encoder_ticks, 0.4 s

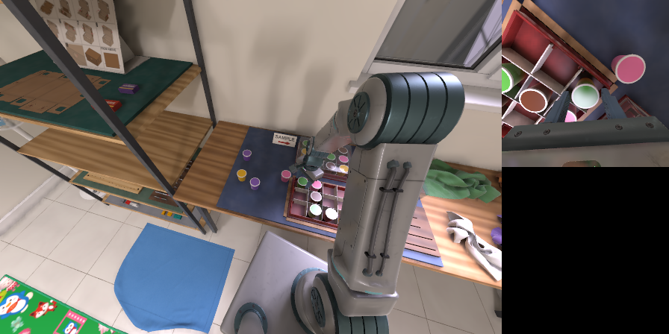R joints -30 30 -7 121 7 29 49, 454 170 73, 1 0 -100, 53 85 0, 53. Torso joints 502. Base. Camera -12 186 724, 52 29 -81, 48 -88 0
1709,2390,1963,3420,2129,2384,2604,53,502,0,0,2048

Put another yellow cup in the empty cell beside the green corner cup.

1658,2354,1963,3405,2112,2433,2637,62,502,0,0,2048
